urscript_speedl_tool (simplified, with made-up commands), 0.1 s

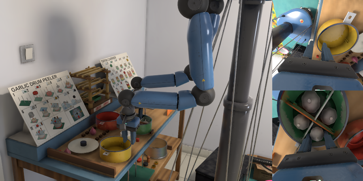R 16 639 1467, 0 100 0, -94 0 -35, 43. L -16 591 1106, 7 98 16, -92 0 40, 30. Base. Camera 1480, 1 30 95, 100 -3 0

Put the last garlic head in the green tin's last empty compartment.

right: speedl(in_tool([0.000, 0.000, 0.000, 0.01, -0.01, 0.08]), a=5)
right: rq_move(111)
left: speedl(in_tool([0.004, -0.010, 0.018, 0.00, 0.00, 0.00]), a=5)
left: rq_move(173)
set_base([0.000, 0.000, 0.00])
